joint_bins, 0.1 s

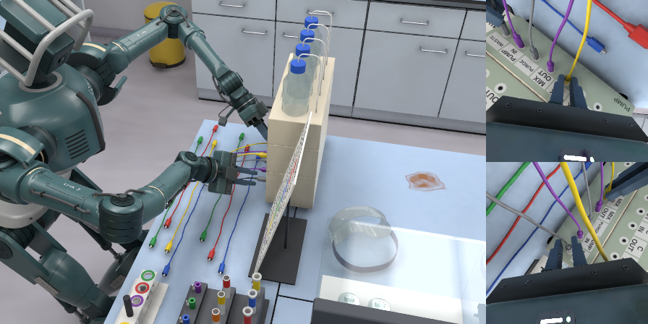R joints 90 17 -107 103 -159 47 -38, 537 90 64, 71 51 -48, 0 69 72, 18. L joints 110 64 -125 109 -113 25 -107, 563 253 74, 68 -35 -64, 0 88 -48, 12. Torso joints 281. Base. Camera 770 -1015 1048, -17 75 -64, 97 23 0

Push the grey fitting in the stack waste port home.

128 128 128 128 128 128 128 33 128 128 128 128 128 128 128 0 128 128 128 128
